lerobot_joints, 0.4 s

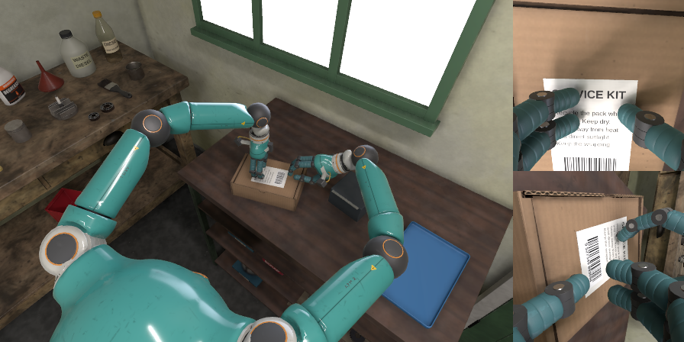R joints 97 52 -61 59 -45 74 103, 623 -72 932, -10 82 -57, -7 57 82, 13, tips 0 -16 145, 12 14 146, -12 15 147. L joints 134 34 -114 61 -53 73 50, 616 47 906, 1 -1 -100, 99 11 1, 30, tips 0 24 145, 12 -23 147, -12 -23 147. Torso joints 397. Base. Camera -35 -290 1735, 58 32 -75, 44 -90 -4
{"right_j1.pos": 96.7, "right_j2.pos": 51.5, "right_j3.pos": -61.2, "right_j4.pos": 59.1, "right_j5.pos": -44.8, "right_j6.pos": 74.0, "right_j7.pos": 103.2, "right_grip.pos": 10, "right_thumb_x.pos": 0.0, "right_thumb_y.pos": -15.7, "right_thumb_z.pos": 145.3, "right_index_x.pos": 11.5, "right_index_y.pos": 14.0, "right_index_z.pos": 146.1, "right_middle_x.pos": -11.5, "right_middle_y.pos": 14.7, "right_middle_z.pos": 146.8, "left_j1.pos": 133.8, "left_j2.pos": 33.7, "left_j3.pos": -114.2, "left_j4.pos": 60.7, "left_j5.pos": -53.1, "left_j6.pos": 72.5, "left_j7.pos": 50.2, "left_grip.pos": 24, "left_thumb_x.pos": 0.0, "left_thumb_y.pos": 24.1, "left_thumb_z.pos": 145.1, "left_index_x.pos": 11.5, "left_index_y.pos": -22.8, "left_index_z.pos": 146.7, "left_middle_x.pos": -11.5, "left_middle_y.pos": -22.6, "left_middle_z.pos": 146.5, "t1.pos": 397.1, "forward.pos": 0.0, "left.pos": 0.0, "turn_left.pos": 0.0}

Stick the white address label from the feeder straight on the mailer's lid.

{"right_j1.pos": 97.0, "right_j2.pos": 51.2, "right_j3.pos": -61.2, "right_j4.pos": 58.4, "right_j5.pos": -44.8, "right_j6.pos": 74.3, "right_j7.pos": 103.1, "right_grip.pos": 10, "right_thumb_x.pos": 0.0, "right_thumb_y.pos": -15.8, "right_thumb_z.pos": 145.3, "right_index_x.pos": 11.5, "right_index_y.pos": 14.2, "right_index_z.pos": 146.0, "right_middle_x.pos": -11.5, "right_middle_y.pos": 14.8, "right_middle_z.pos": 146.7, "left_j1.pos": 132.3, "left_j2.pos": 33.1, "left_j3.pos": -114.4, "left_j4.pos": 59.2, "left_j5.pos": -52.7, "left_j6.pos": 73.4, "left_j7.pos": 49.3, "left_grip.pos": 29, "left_thumb_x.pos": 0.0, "left_thumb_y.pos": 31.0, "left_thumb_z.pos": 148.2, "left_index_x.pos": 11.5, "left_index_y.pos": -23.1, "left_index_z.pos": 147.0, "left_middle_x.pos": -11.5, "left_middle_y.pos": -22.0, "left_middle_z.pos": 146.6, "t1.pos": 396.4, "forward.pos": 0.0, "left.pos": -0.1, "turn_left.pos": 0.0}
